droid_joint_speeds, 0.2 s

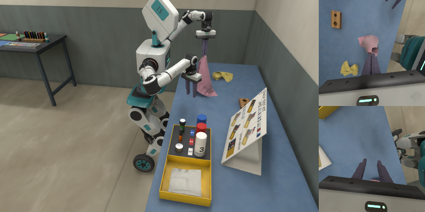R joints 117 72 -94 125 -70 95 -1, 354 -270 132, 7 12 -99, -83 55 0, 42. L joints 139 12 -103 76 -43 96 -7, 407 13 302, 2 -7 -100, -94 -33 0, 2. Torso joints 280. Base. Camera 414 -1517 888, -18 80 -57, 98 21 -1

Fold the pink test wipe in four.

[0.00, 0.00, 0.00, 0.00, 0.00, 0.00, 0.00, 0.67, 0.00, 0.00, 0.00, 0.00, 0.00, 0.00, 0.00, 0.97, 0.000, 0.000, 0.000, 0.00]
